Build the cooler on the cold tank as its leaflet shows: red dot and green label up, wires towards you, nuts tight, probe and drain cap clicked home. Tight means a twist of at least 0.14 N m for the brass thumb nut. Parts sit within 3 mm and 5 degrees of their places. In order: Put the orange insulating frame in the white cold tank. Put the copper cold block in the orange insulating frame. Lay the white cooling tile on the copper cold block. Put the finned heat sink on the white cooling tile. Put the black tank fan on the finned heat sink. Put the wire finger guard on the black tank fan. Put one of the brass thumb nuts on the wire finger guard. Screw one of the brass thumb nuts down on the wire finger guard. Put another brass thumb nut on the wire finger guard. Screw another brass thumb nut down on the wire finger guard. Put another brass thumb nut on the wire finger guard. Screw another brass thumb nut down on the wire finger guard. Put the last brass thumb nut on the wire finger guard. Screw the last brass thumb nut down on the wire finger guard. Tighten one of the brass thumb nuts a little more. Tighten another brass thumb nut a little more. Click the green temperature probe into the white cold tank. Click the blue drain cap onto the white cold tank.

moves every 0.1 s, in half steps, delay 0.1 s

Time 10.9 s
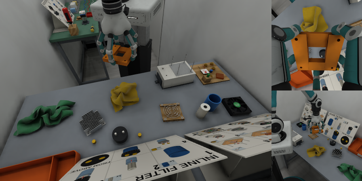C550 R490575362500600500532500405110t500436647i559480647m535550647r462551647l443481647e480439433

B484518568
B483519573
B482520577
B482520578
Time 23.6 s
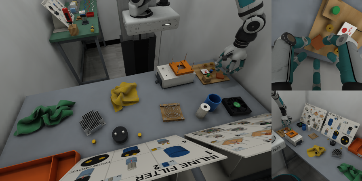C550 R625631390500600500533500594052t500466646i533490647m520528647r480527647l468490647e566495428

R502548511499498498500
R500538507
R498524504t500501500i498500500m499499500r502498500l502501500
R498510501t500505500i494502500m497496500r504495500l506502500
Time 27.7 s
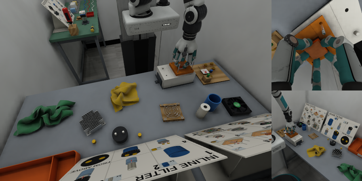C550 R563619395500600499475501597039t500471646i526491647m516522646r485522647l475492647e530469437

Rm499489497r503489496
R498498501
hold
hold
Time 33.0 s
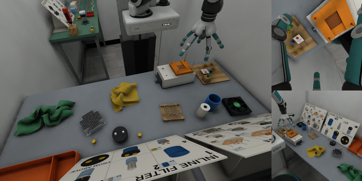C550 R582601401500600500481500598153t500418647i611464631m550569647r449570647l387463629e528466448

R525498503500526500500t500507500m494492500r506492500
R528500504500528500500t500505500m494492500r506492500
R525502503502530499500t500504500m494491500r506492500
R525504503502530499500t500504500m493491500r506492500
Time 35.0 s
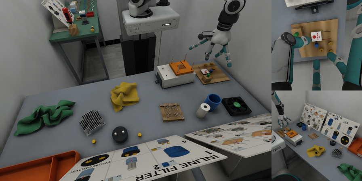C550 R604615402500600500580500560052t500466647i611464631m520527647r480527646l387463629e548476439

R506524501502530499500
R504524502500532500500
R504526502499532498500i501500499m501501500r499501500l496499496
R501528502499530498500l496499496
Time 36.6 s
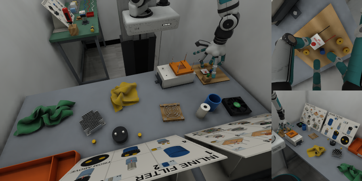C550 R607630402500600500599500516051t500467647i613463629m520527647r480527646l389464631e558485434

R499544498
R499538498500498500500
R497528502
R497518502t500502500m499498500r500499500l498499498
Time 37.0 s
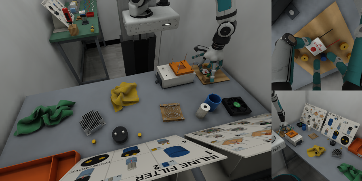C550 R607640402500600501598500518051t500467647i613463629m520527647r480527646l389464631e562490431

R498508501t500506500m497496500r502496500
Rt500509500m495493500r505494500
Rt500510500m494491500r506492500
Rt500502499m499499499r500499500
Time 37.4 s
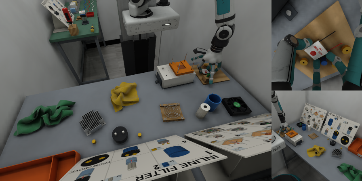C550 R607641402500600500598500518043t500472648i613463629m517524647r482525647l389464631e563491430

Rt500505496i497501503m498497497r501497498l499500499
Rt500506496i494502505m498496497l503501503
Rt500508497i494502505m497494498r503495498l505502504
Ri494502505l505502504
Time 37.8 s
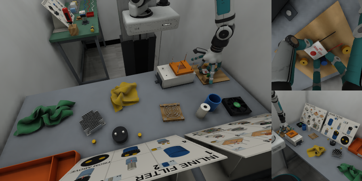C550 R607641402500600500598500518042t500472647i609465633m517524647r482524647l391465633e563491430

Ri494502505l504501503
Ri494502505l506502504
R498492501i494502504r502495498l506502504
R497466502m498494498l506502504
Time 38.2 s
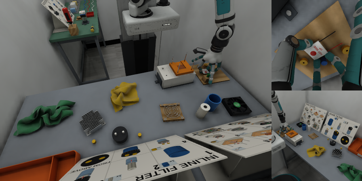C550 R607641402500600500598500518041t500472647i602467638m516524647r483524647l398467638e563491430

R497432502i497501502r502494498l505502503
R490400499i496501502l505501503
R480384498500498500500
R462382493l503501502
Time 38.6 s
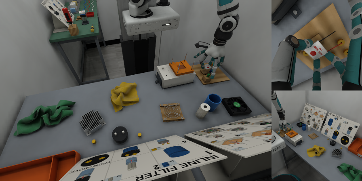C550 R606626402500600500598500518041t500472647i597469641m517524647r483524647l404469642e552479436

R443390491500498500500i497501502
R416410487500498500500
R397432482501496502500
R382458477
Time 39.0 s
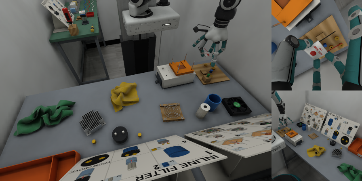C550 R592605400501600500598499520041t500472647i594469643m517524647r483524647l406470643e533468445

R379480477
R386504480
R405526484498498501500
R444552490m499493497r501494498l500500499
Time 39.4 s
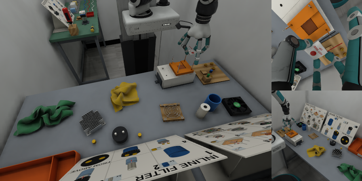C550 R568602395501600500598499521041t500472647i593470643m517524647r483524647l406470643e522464447

R479570497
R496572500
R498562501
R498536501500500500500
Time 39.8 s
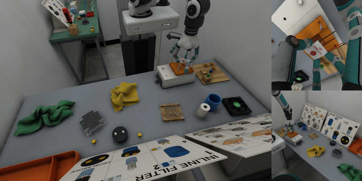C550 R564616395500600500598500522041t500472647i593470643m517523646r483524647l407470643e530469438

R497512502
hold
hold
R498506501498502501500
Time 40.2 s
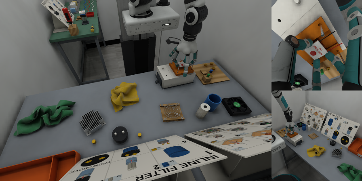C550 R564619395500600500598500522041t500472647i593470643m517523646r483524647l406470642e530470436

R500510500
R500508500498502501500
hold
Rm499495499r500494498l500500501
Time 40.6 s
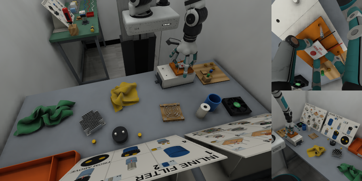C550 R564621395499600499598501521041t500472647i593470643m517523646r483524647l406470642e532470436

hold
hold
hold
R497502499501502502500
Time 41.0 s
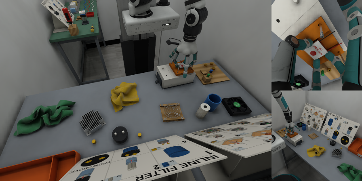C550 R564621395499600499598501521041t500472647i593470643m517523647r483524646l406470643e532470436

hold
Rt500506498m499496499r500495499
Rt500502500m500499500r500498500
Rt500499500m500501500r500501500
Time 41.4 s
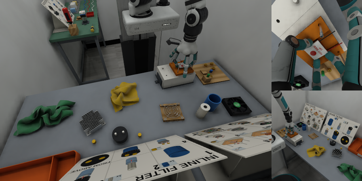C550 R564621395499600499598502521042t500472647i593470643m517523647r483524647l406470643e532470435

Rm501501500r499501500
Rt500499499m501501500
Rm501502501r498501500
Rt500497500m503504501r497502500
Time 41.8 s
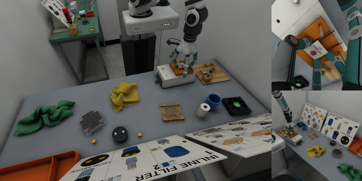C550 R564621395499600499598502520044t500470647i593470643m518524646r483525647l406470643e532470435

Rt500497500r496503500
Rm504505501r496503500
Rm504505501r496502500
Rm504505501r496502500
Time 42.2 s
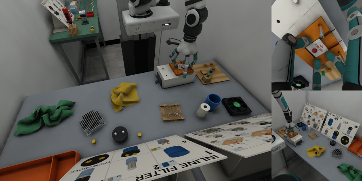C550 R564621395499600499598502520051t500467647i593470643m519526646r481528646l406470643e532470435

Rt500501500r496501500
Rm503504501
hold
Rm503504502r497500501
R498500501r497499501
R498496501
R501492502
R513492506
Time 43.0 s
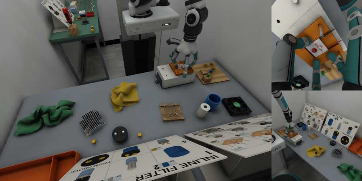C550 R564620395498600499598502520054t500468647i593470643m522530648r478528647l406470643e532470436

R527494509m499498500r499499500
R534498512t500499500i505499497m498497499r502499500l495498497
R534500512i512496492m497496499r503499500l488496492
R520502509i513496491r503499500l486495490
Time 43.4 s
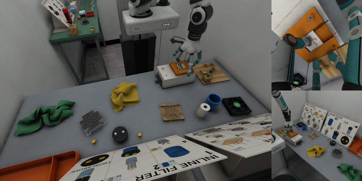C550 R571620397498600499598502520052t500467647i598468641m521528647r479527647l402468641e535471437

R505504504t500500499i512496491l489496492
R498504501i509497493l492497493
R496504500t500501500i506498495l495498495
R497502499i504499497l497499497
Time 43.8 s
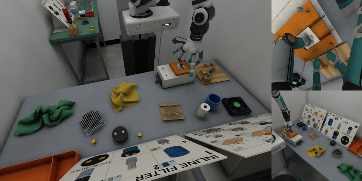C550 R572621397498600499598502520049t500467646i611464631m520526647r481526647l391464633e536472436

R499500498
R501500497
R498500497
Rt500499500l496499496
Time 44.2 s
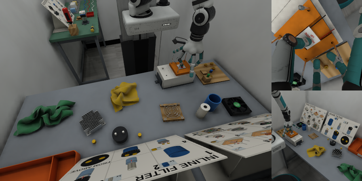C550 R572621396498600499598502520049t500468647i612464630m520526647r481526647l390464632e536472436

hold
R498500501
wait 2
R498502501
Rt500498501
R497502499
R499502498
R498502497l497499497
R498502497
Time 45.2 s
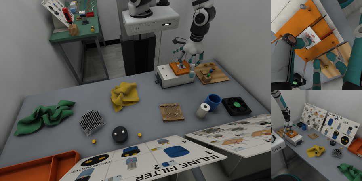C550 R572621396498600499598502520049t500468646i613464629m520526647r481526647l389464631e536472435

hold
hold
hold
R498470501
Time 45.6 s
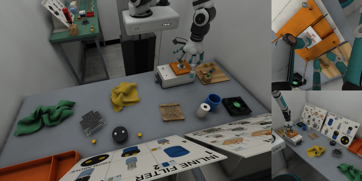C550 R572621395498600499598502520049t500468646i613464629m520526647r481526647l389464631e536472435

R500440500
R498420501t500500499
R493420500t500501500
R465434489t500501500
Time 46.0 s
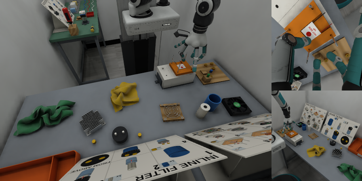C550 R572607395499600499598502520050t500467647i613464629m520526647r481526647l389464631e528466444

R435454475502500499500
R420480470
R426498473502500499500
R455504485
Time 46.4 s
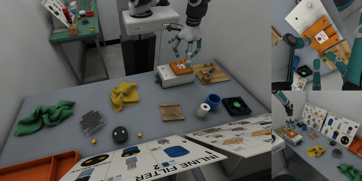C550 R557601390500600500598500520049t500467647i613464629m519526647r481526647l389464631e519464448

hold
hold
hold
hold
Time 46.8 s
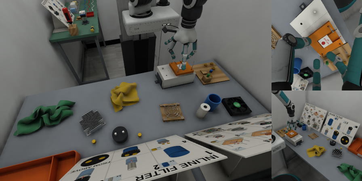C550 R556602389499600500598500520049t500467647i613464629m519526647r481526647l389464631e519464447

Rt500492502m504507502r495507502
Rt500474505m515522505r485521505
Rt500455503m525535503r475535503
Rt500456498m526535498r474535498
Rt500469495m520527495r480527495
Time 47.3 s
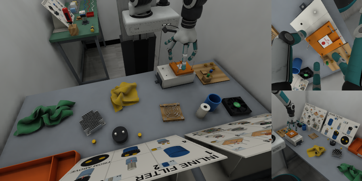C550 R556602389499600500598501520114t500432652i613464629m538552652r462552652l389464631e519464447

Rt500485495r489515495
hold
Rt500498499
Rm501501499
